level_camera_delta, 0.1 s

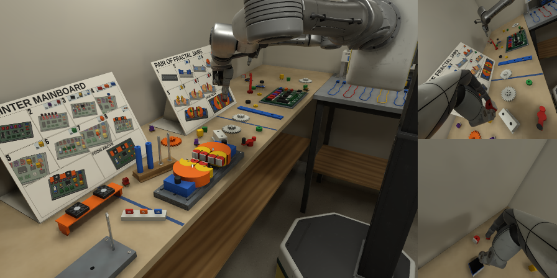R 232 422 1839, -26 96 3, 15 1 99, 21, tips 14 25 134, 16 77 135, 7 47 80, -11 44 71. L 52 350 1038, 0 100 0, 5 0 -100, 11, tips 15 -31 134, 17 -67 136, 7 -48 69, -11 -47 61. Base. Camera 533, 0 45 89, 100 0 0

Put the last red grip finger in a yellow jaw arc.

R487520540502530503499t500500500i500499500m500500500r500500500 L500500500500500500489t498492498i501508498m500500500r500500500 B500500500
